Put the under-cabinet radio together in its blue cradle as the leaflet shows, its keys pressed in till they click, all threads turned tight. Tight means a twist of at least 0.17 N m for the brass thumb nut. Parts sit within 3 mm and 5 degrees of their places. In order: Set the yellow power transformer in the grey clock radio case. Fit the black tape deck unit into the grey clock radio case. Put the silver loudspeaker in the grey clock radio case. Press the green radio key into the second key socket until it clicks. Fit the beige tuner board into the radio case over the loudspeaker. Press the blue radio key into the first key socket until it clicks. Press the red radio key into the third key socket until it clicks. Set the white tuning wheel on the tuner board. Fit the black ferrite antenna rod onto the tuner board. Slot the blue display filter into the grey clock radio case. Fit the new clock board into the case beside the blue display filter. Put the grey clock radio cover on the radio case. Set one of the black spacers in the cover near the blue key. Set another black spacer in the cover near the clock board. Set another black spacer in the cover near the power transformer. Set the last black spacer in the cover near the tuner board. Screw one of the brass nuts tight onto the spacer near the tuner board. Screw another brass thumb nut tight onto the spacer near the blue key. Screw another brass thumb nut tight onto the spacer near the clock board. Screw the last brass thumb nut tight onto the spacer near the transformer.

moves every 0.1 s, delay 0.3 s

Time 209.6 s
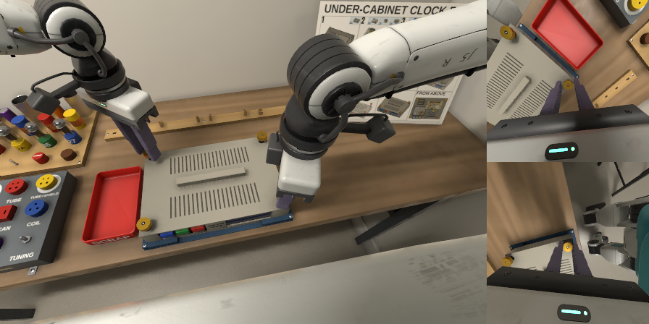C555 R516599300500600500470500405022e589518310 L441598328500600500407500537031e389512277 E490555

R499500499500551500500 L500500500500449500500
R499500500500551500500 L500500500500449500500
R500500500500551500500e499493499 L500500500500449500500e506489499
R500500500500551500500 L500500499500449500500
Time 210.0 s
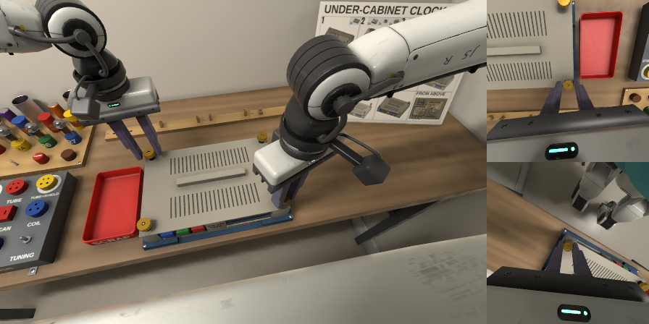C555 R516599299500600500411500454022e589516310 L441599328500600500408500461031e391509277 E490555

R500500500500551500500 L500500500500449500500
R500500499500551500500 L500500500500449500500
R500500499500548500500e498492498 L500499500500452500500
R500500499500530500500 L500500500500470500500
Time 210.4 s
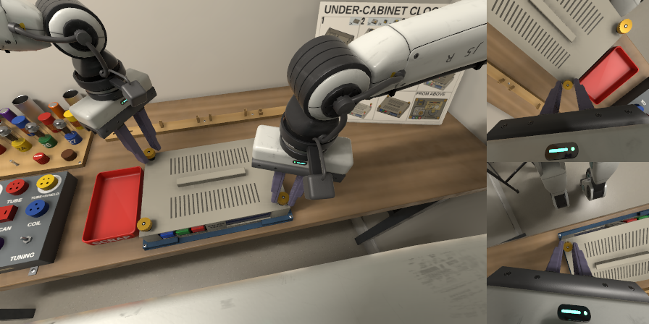C555 R516599300500600500408500539022e589514309 L441599328500600500472500404031e394504277 E490555

hold
hold
R500500499500500500510 L500500499500500500469
R500500499500500500509
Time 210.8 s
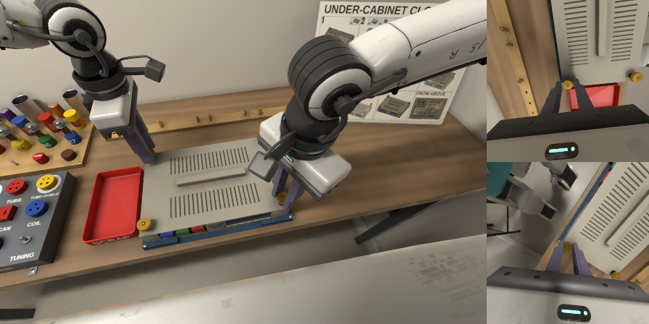C555 R516599300500600500442500582022e588512309 L441599328500600500526500403031e395501276 E490555

hold
hold
L500500500
hold
